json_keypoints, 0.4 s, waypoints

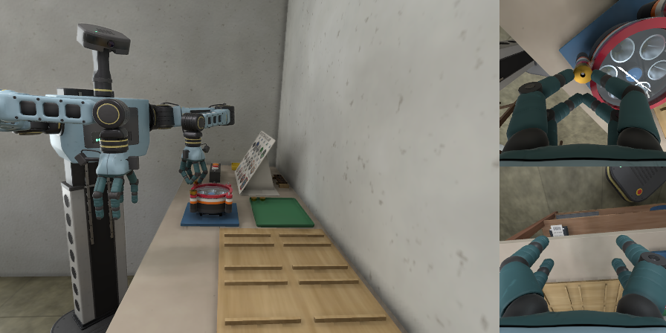R 501 -164 162, 2 1 -100, -66 75 -1, 87, tips 19 -52 131, 19 52 131, -19 52 131, -19 -52 131. L 339 191 123, 1 0 -100, 98 18 1, 19, tips 18 17 130, 19 -18 130, -19 -6 127, -19 6 127. Base. Camera 1146 -446 422, -62 75 -23, 76 65 5
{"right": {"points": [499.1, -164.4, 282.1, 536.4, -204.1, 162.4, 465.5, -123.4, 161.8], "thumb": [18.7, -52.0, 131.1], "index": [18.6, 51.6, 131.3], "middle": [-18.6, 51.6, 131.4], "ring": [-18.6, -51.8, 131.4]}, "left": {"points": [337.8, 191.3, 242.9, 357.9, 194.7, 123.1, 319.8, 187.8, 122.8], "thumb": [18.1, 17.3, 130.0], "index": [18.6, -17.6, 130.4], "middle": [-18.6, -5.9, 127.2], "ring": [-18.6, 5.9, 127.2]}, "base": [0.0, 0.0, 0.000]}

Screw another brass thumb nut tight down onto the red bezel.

{"right": {"points": [500.3, -164.0, 282.2, 536.3, -204.2, 162.3, 465.6, -123.0, 162.1], "thumb": [18.7, -52.0, 131.4], "index": [18.6, 51.8, 131.3], "middle": [-18.6, 51.9, 131.4], "ring": [-18.6, -51.9, 131.6]}, "left": {"points": [320.2, 199.1, 243.0, 327.9, 189.1, 123.0, 313.3, 208.6, 122.9], "thumb": [18.1, 5.0, 125.5], "index": [18.6, 1.1, 122.6], "middle": [-18.6, 1.8, 123.7], "ring": [-18.6, -1.8, 123.6]}, "base": [0.0, 0.2, 0.000]}
